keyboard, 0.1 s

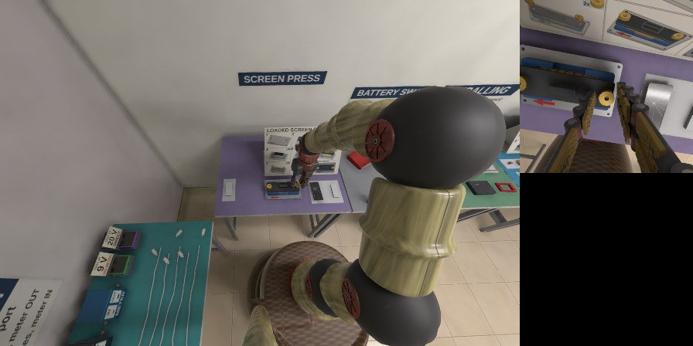R 175 743 407, 0 100 0, 96 0 26, 33. Camera 1507, 0 85 53, 100 0 0

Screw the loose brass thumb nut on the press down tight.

> q11
